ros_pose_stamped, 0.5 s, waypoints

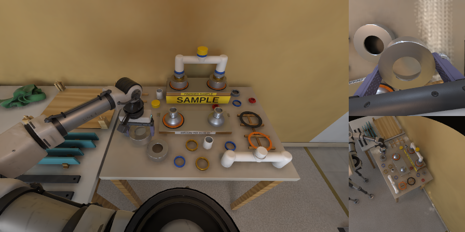R 594 192 902, 0 1 -100, -5 100 1, 92. Base. Camera 248 9 1420, 66 8 -75, 11 -99 0
pose: {position: {x: 0.5942, y: 0.1924, z: 0.9022}, orientation: {x: 0.026, y: -1.000, z: -0.003, w: 0.002}}
gripper: {position: 0.0923}
base: {forward: 0.0000, left: 0.0000, turn_left: 0.000}

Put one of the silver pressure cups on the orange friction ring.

pose: {position: {x: 0.7237, y: 0.0872, z: 0.9494}, orientation: {x: 0.026, y: -1.000, z: -0.002, w: 0.001}}
gripper: {position: 0.0884}
base: {forward: 0.0001, left: 0.0000, turn_left: 0.000}
